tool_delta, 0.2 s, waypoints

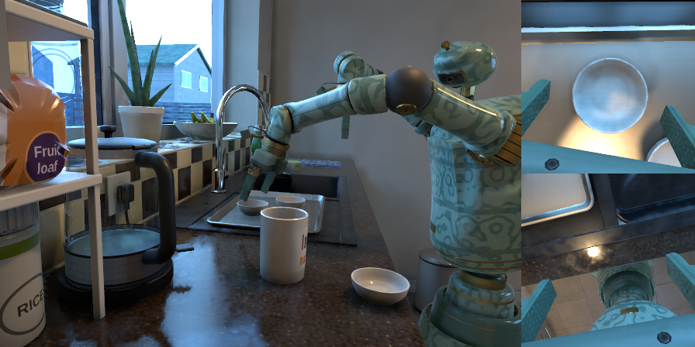R 268 48 1133, 0 100 0, 21 0 98, 110. L -8 200 926, -34 93 16, 45 2 90, 110. Camera 267, 0 16 99, 100 -3 0

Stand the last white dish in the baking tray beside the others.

R499500500500500500500 L475482465503500493500
